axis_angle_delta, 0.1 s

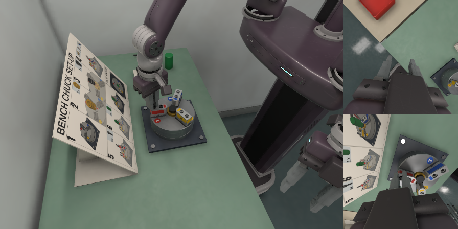R 509 -67 127, 0 1 -100, -93 -36 0, 11. L 337 348 229, 31 17 -94, 49 -87 1, 48. Base. Camera 633 372 624, -26 -58 -77, -93 37 4

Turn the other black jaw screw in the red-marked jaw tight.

right position: 0.1 -0.1 0.1; rotation: -0.69 0.73 0.00 0.1; gripper: 2.5
left position: 0.0 0.0 0.0; rotation: 0.98 -0.18 -0.04 0.1
base: 0.0 0.0 0.0
